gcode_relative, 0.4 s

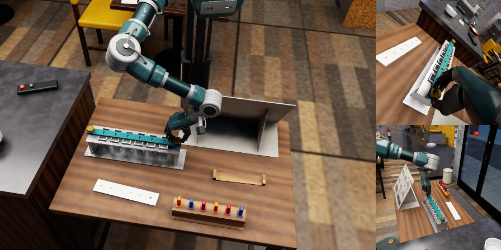R 436 -184 129, 0 0 -100, -33 -94 0, 19, tips 15 30 123, 24 64 125, 5 64 124, -10 40 63, -21 39 57. Base. Camera 1197 -329 1099, -64 15 -75, 19 98 4

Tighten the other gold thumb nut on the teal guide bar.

G91 G1 X-0.5 Y-0.6 Z-0.3 A0.2 B0.1 C-46.0 S3.7
M100 (thumb) -1.4 -7.2 5.3
M100 (index) -0.1 2.7 1.7
M100 (middle) 0.5 2.5 2.0
M100 (ring) 0.1 -0.2 -2.6
M100 (little) 0.2 0.6 -2.5
